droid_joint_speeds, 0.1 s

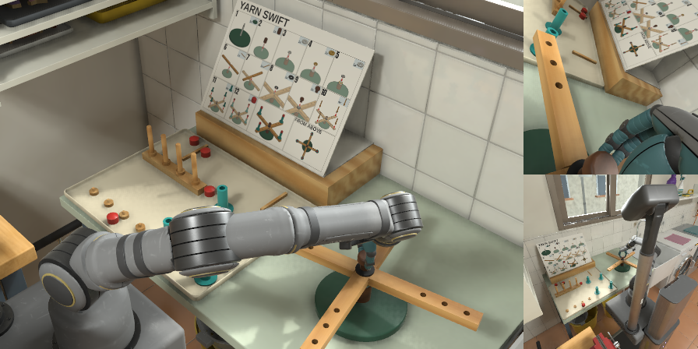R joints 75 54 56 72 -7 65 -80, 489 -247 136, 0 0 -100, 68 73 0, 27, tips 12 18 105, 18 58 106, 3 58 105. Torso joints 579. Base. Camera -265 -717 991, 57 56 -61, 70 -72 0

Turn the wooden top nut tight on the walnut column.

[-0.05, -0.92, -0.43, 0.97, 0.32, -1.38, 1.54, 0.85, 0.000, 0.000, 0.000, 0.000, 0.000, 0.000, 0.000, 0.000, 0.000, 0.000, 0.000, 0.000, 0.00]
